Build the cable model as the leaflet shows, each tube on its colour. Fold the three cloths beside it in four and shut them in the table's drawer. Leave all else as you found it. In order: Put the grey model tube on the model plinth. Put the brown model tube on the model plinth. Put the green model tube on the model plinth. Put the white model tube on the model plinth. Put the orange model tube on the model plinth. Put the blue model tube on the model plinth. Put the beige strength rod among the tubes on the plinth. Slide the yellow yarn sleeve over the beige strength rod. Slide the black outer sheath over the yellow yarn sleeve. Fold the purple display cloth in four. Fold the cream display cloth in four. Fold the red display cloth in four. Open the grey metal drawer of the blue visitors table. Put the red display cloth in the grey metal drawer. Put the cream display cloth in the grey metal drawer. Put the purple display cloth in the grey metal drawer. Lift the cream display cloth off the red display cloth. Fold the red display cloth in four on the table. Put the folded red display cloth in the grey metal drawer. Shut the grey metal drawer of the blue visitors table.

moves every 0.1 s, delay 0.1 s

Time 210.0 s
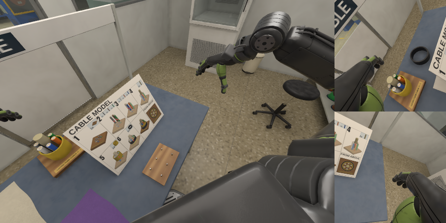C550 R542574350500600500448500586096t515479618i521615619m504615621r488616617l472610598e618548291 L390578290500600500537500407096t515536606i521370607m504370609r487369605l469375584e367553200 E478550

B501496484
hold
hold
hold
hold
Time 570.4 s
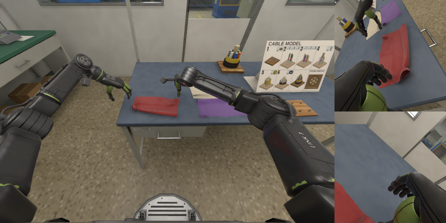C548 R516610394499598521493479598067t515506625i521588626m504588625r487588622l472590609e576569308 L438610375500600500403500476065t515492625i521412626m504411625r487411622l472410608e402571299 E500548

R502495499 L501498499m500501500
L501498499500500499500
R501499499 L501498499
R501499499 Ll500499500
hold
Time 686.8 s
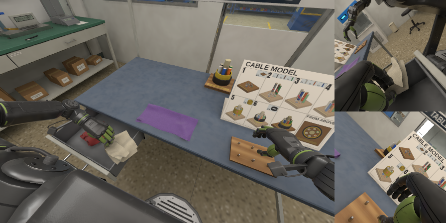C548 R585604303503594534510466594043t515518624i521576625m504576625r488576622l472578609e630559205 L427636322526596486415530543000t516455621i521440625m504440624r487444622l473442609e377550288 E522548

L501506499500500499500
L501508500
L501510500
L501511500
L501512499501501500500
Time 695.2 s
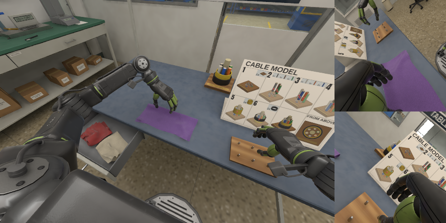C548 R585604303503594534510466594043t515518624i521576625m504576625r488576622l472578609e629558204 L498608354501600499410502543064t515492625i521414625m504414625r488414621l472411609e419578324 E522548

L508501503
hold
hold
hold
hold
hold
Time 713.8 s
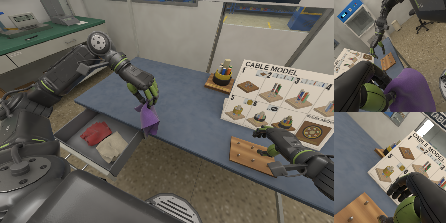C548 R585604303503594534510466594043t515518624i521576625m504576625r488576622l472578609e630559204 L480578327521597489413524544000t516455622i520441625m504440624r487444622l473442609e393567309 E522548

L487512478497500494500
L488514479497500494500
L488516481497500494500
L489518484497500495500
L491521486497500496500
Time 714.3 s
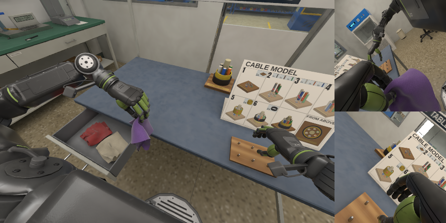C548 R585604303503594534510466594043t515518624i521576625m504576625r488576622l472578609e630559205 L474587317532593484417536542000t516455622i520441625m504440624r487444622l473442609e381557294 E522548

L493523489498500496500
L494526492499500497500
L495526496499500498500
L496527497499500498500
L497527498499500498500
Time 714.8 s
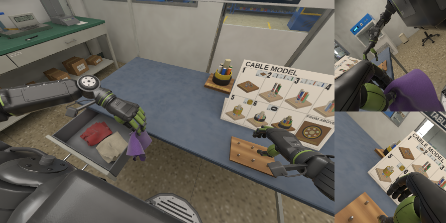C548 R585604303503594534510466594043t515518624i521576625m504576625r488576622l472578609e630559205 L471600313537591481419542541000t516455622i520441625m504440624r487444622l473442609e378552290 E522548

L497526498499500498500
L496524499
L496522500
L497519500
L497516501
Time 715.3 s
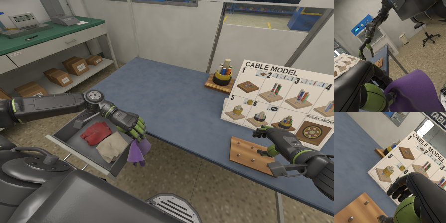C548 R585604303503594534510466594043t515518624i521576625m504576625r488576622l472578609e630559205 L470613313539590480420544540000t516455622i520441625m504440624r487444622l473442609e379556291 E522548

L497513501500500500500
L497510500
L498508500
L499505500
L499502500
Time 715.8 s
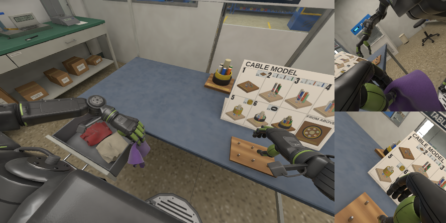C548 R585604303503594534510466594043t515518624i521576625m504576625r488576622l472578609e630559205 L468619313539590480420544540000t516455622i520441625m504440624r487444622l473442609e379558292 E522548

hold
hold
hold
hold
L501499500
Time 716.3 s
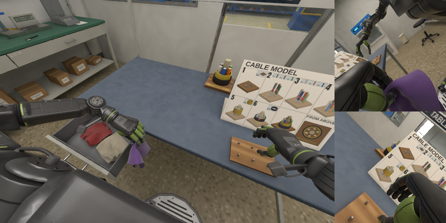C548 R585604303503594534510466594043t515518624i521576625m504576625r488576622l472578609e630559205 L468619313539590480420544540000t516455622i520441625m504440624r487444622l473442609e379558292 E522548

hold
L501499500
L501499500
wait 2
L498500501
L496500502
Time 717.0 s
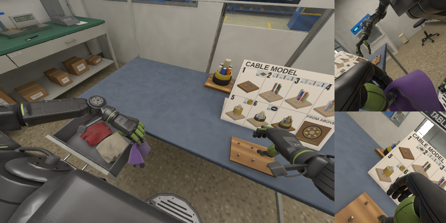C548 R585604303503594534510466594043t515518624i521576625m504576625r488576622l472578609e630559205 L468619314539590480420544540000t516455622i520441625m504440624r487444622l473442609e379558292 E522548

L493501502
L491501503
L488502505
L486502506
L486502506
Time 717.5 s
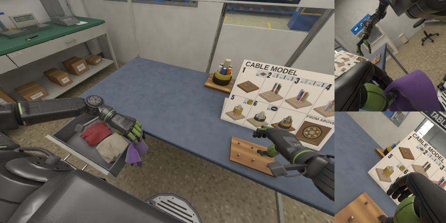C548 R585604303503594534510466594043t515518624i521576625m504576625r488576622l472578609e630559205 L463620316539590480420544540000t516455622i520441625m504440624r487444622l473442609e379556291 E522548

L486502506
L486502506
L485502506
L486502506500501500500
L486502506
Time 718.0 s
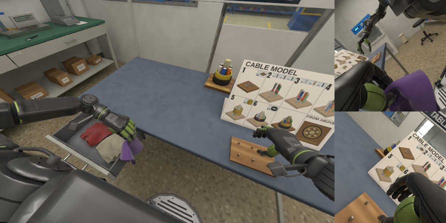C548 R585604303503594534510466594043t515518624i521576625m504576625r488576622l472578609e630559205 L456622319539590480420544540000t516455622i520441625m504440624r487444622l473442609e379555290 E522548

L486501507
L485501507
L486502506
L486502506
L486503506
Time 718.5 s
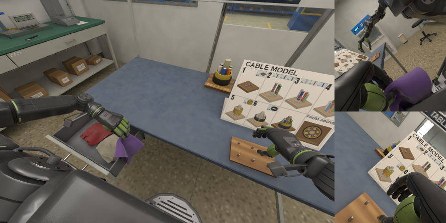C548 R585604303503594534510466594043t515518624i521576625m504576625r488576622l472578609e630559205 L448623323539590480420544541000t516455622i520441625m504440624r487444622l473442609e379555290 E522548

L487504506
L487505506
L487506506
L488507506
L489508506
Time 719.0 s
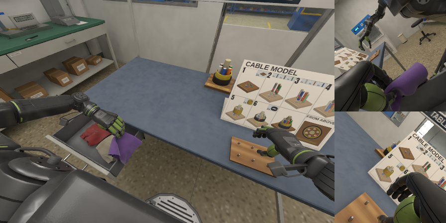C548 R585604303503594534510466594043t515518624i521576625m504576625r488576622l472578609e630559205 L441626327539590480420544541000t516455622i520441625m504440624r487444622l473442609e379558291 E522548

L489509505
L489509505
L490510504
L491511504
L493510503
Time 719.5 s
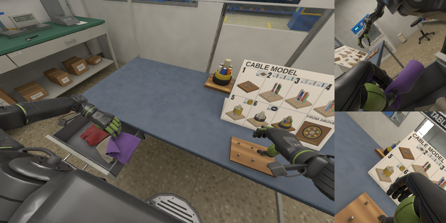C548 R585604303503594534510466594043t515518624i521576625m504576625r488576622l472578609e630559205 L435631330539590480420544541000t516455622i520441625m504440624r487444622l473442609e380563292 E522548

L495509503
L496506502
L497504501
hold
hold
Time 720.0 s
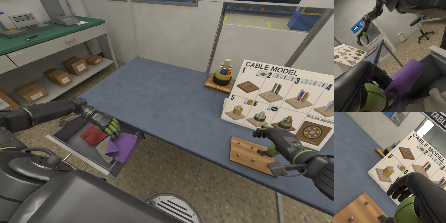C548 R585604303503594534510466594043t515518624i521576625m504576625r488576622l472578609e630559205 L432636331539590480420544541000t516455622i520441625m504440624r487444622l473442609e381566293 E522548

L500499500
hold
hold
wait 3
L500501500
L500504500
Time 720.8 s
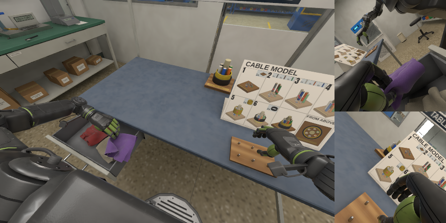C548 R585604303503594534510466594043t515518624i521576625m504576625r488576622l472578609e630559205 L432636331539590480420544541000t516455622i520441625m504440624r487444622l473442609e381566293 E522548

L499507501500500499500
L498509501499500498500
L497510501
L497510501499499499500
L498510501
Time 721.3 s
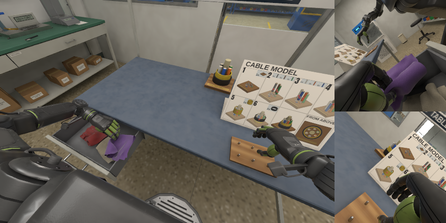C548 R585604303503594534510466594043t515518624i521576625m504576625r488576622l472578609e630559205 L431640332541589479421546540000t516455622i520441625m504440624r487444622l473442609e383571294 E522548

L498510501500500500500
L497509501
L497509501
L497508501
L498507501
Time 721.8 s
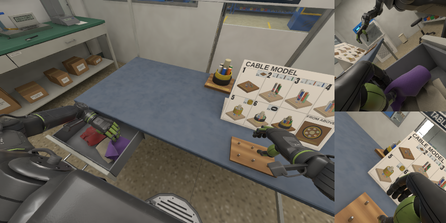C548 R585604303503594534510466594043t515518624i521576625m504576625r488576622l472578609e630559205 L429646333542588479421547540000t516455622i520441625m504440624r487444622l473442609e385576295 E522548

L499505501
L499503500
hold
hold
hold
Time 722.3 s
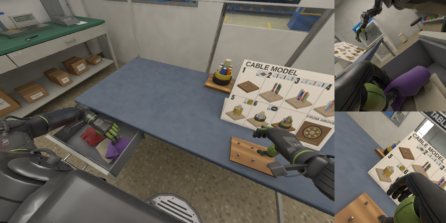C548 R585604303503594534510466594043t515518624i521576625m504576625r488576622l472578609e630559205 L429648333542588479421547540000t516455622i520441625m504440624r487444622l473442609e386577295 E522548

hold
L502497499
L503494499
L503491498
L504488498
L506485497501500501500
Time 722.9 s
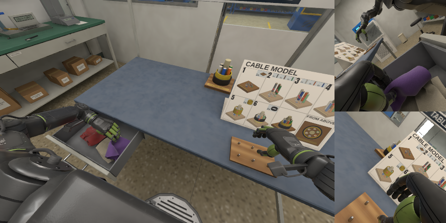C548 R585604303503594534510466594043t515518624i521576625m504576625r488576622l472578609e630559205 L430645333541589479421547540000t516455622i520441625m504440624r487444622l473442609e385575295 E522548

L507482497
L508479497
L509476496501500501500
L508476496
L507475496501500501500
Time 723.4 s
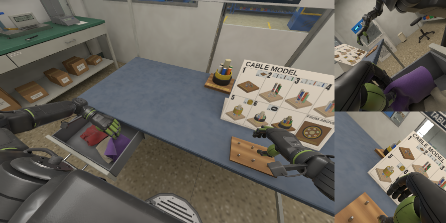C548 R585604303503594534510466594043t515518624i521576625m504576625r488576622l472578609e630559205 L434634331539590480420544541000t516455622i520441625m504440624r487444622l473442609e381565292 E522548

L507474497501500502500
L506474497501500503500
L506475497501500503500
L505475498501500502500
L505474498501500502500
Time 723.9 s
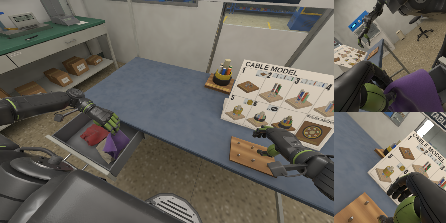C548 R585604303503594534510466594043t515518624i521576625m504576625r488576622l472578609e630559205 L436623330535592482418540542000t516455622i520441625m504440624r487444622l473442609e379555291 E522548

L505474498501500503500
L505475498502500503500
L506475499502500503500e498489494
L506474499501500503500
L506474500501500503500
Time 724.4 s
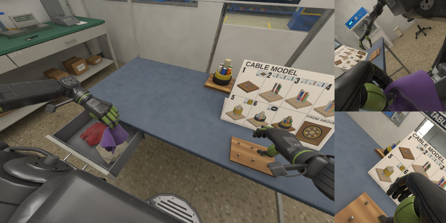C548 R585604303503594534510466594043t515518624i521576625m504576625r488576622l472578609e630559205 L439609329530594485416534543000t516455622i520441625m504440624r487444622l473442609e378546288 E522548

L506475500502500503500
L508475501502500503500
L508475501502500504500
L509475501502500504500
L510476502502500504500
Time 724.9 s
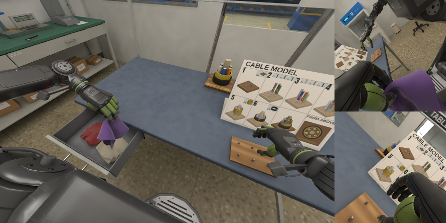C548 R585604303503594534510466594043t515518624i521576625m504576625r488576622l472578609e630559205 L442595330523597489414526544000t516455622i520441625m504440624r487444622l473442609e377542285 E522548

L512478503501500504500
L516480504501500503500
L519482504501500503500
L521485505501500502500
L522488505501500502500
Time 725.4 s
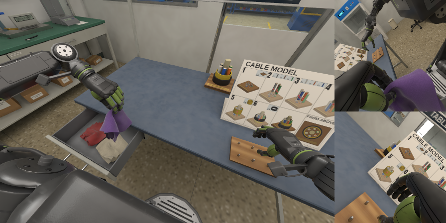C548 R585604303503594534510466594043t515518624i521576625m504576625r488576622l472578609e630559205 L450585332517598491412519544000t516455622i520441625m504440624r487444622l473442609e379552291 E522548

L523490505501500502500
L523491505
L524491505501500501500
L524492505501500502500
L524491505501500502500
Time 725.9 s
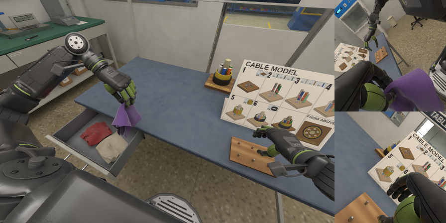C548 R585604303503594534510466594043t515518624i521576625m504576625r488576622l472578609e630559205 L463580334514599493412515545000t516455622i520441625m504440624r487444622l473442609e389567304 E522548

L524491505501500502500
L523492505502500502500
L523493506
L524494506501500501500
L524495507501500502500
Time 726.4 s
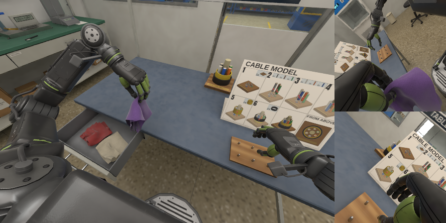C548 R585604303503594534510466594043t515518624i521576625m504576625r488576622l472578609e630559205 L475577338510599495411512545000t516455622i520441625m504440624r487444622l473442609e401571315 E522548

L523496507
L523497507501500501500
L523499508
L523499509
L522500509501500500500
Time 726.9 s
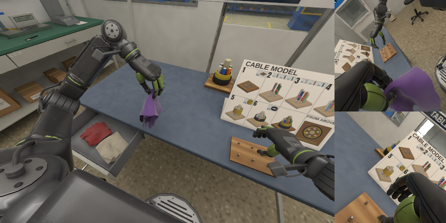C548 R585604303503594534510466594043t515518624i521576625m504576625r488576622l472578609e630559205 L486576342508600496411509545000t516455622i520441625m504440624r487444622l473442609e411572322 E522548

L522500508501500501500
L520500508
L518500507
L516500506501500500500
L514500505
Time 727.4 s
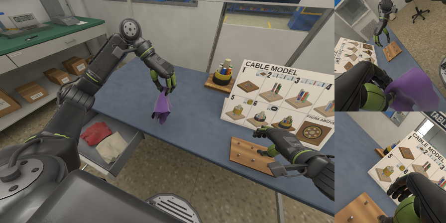C548 R585604303503594534510466594043t515518624i521576625m504576625r488576622l472578609e629559204 L498576347507600496411508545000t516455622i520441625m504440624r487444622l473442609e424572328 E522548

L511499504
L509499503
L507499502
L504499501
L501499501
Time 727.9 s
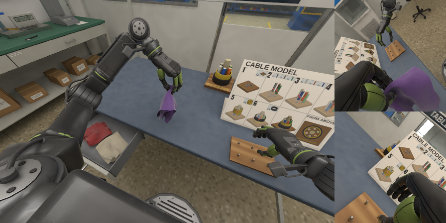C548 R585604303503594534510466594043t515518624i521576625m504576625r488576622l472578609e629559204 L503576349507600497411508545000t516455622i520441625m504440624r487444622l473442609e428571330 E522548

hold
L499499499500500501500
hold
hold
hold
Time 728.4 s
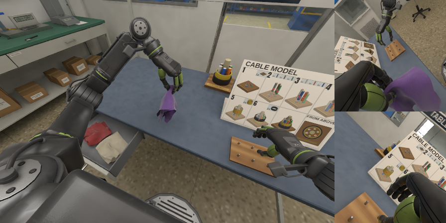C548 R585604303503594534510466594043t515518624i521576625m504576625r488576622l472578609e629559204 L503577349506600497411507545000t516455622i520441625m504440624r487444622l473442609e429571330 E522548

hold
hold
L499499499
hold
hold
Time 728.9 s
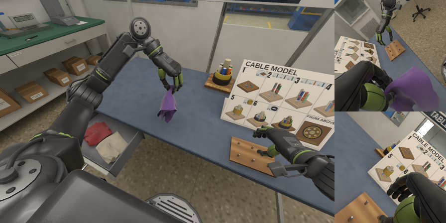C548 R585604303503594534510466594043t515518624i521576625m504576625r488576622l472578609e629559204 L503577349506600497411507545000t516455622i520441625m504440624r487444622l473442609e429571330 E522548

L499499499
hold
hold
hold
hold
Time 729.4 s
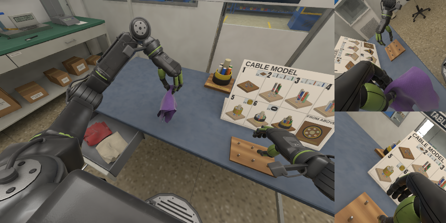C548 R585604303503594534510466594043t515518624i521576625m504576625r488576622l472578609e629559204 L503577349506600497411507545000t516455622i520441625m504440624r487444622l473442609e429571330 E522548

hold
hold
hold
hold
hold
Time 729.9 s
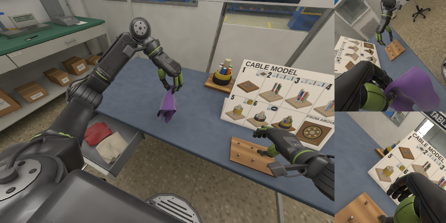C548 R585604303503594534510466594043t515518624i521576625m504576625r488576622l472578609e629559204 L503577349506600497411507545000t516455622i520441625m504440624r487444622l473442609e429571330 E522548

hold
hold
hold
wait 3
L497499497
L495499494500501499500
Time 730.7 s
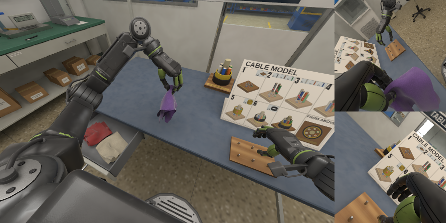C548 R585604303503594534510466594043t515518624i521576625m504576625r488576622l472578609e629559204 L503577349506600497411507545000t516455622i520441625m504440624r487444622l473442609e428571330 E522548

L493499491
L491499488500502499500
L489499486499502499500
L487499484499503499500
L485499481499503499500
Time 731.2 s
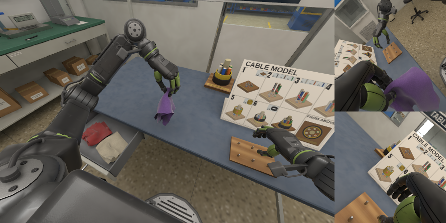C548 R585604303503594534510466594043t515518624i521576625m504576625r488576622l472578609e629559204 L499577343508600496413509548000t516455622i520441625m504440624r487444622l473442609e423573327 E522548

L483498478499504498500
L482499477499504498500
L482500477499504498500e479500489
L483501478498504498500
L482502479498504498500
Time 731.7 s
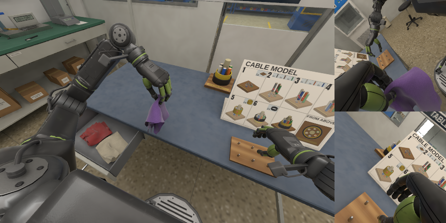C548 R585604303503594534510466594043t515518624i521576625m504576625r488576622l472578609e630559204 L490577332511599494416512554000t516455622i520441625m504440624r487444622l473442609e411575322 E522548

L481505480498505499500
L481508481498505498500
L482510482498506498500
L482512483498506498500
L482514484498507498500
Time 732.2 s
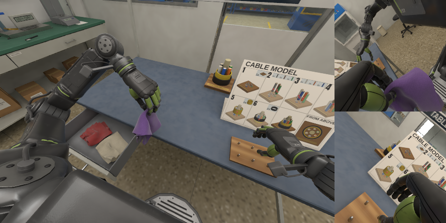C548 R585604303503594534510466594043t515518624i521576625m504576625r488576622l472578609e630559205 L480581322513599490422517561000t516455622i520441625m504440624r487444622l473442609e400576313 E522548

L482516486498507498500
L484518488498506498500
L486520489499506499500
L488523492499505499500
L490524494499503499500
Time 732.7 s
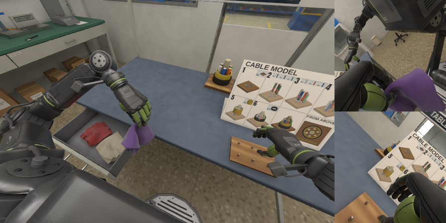C548 R585604303503594534510466594043t515518624i521576625m504576625r488576622l472578609e630559205 L472591315515598486431521569000t516455622i520441625m504440624r487444622l473442609e392576304 E522548

L492526497499503499500
L493526498499503500500
L494526499499502500500
L495526500499502499500
L495527500500503499500
